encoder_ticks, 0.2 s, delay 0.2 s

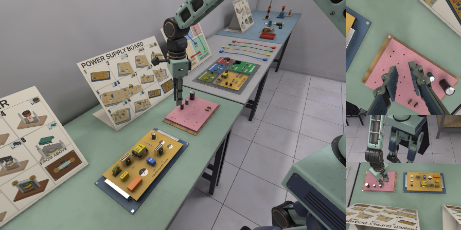R joints -20 46 0 82 0 52 -57, 571 203 96, -1 0 -100, 98 -21 -1, 26. Torso joints 413. Base. Camera -6 490 528, 71 -32 -63, -43 -90 -3
1815,2569,2049,2981,2050,2645,1397,26,413,0,0,2048

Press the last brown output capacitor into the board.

1841,2612,2026,2956,2067,2627,1373,26,412,0,0,2048
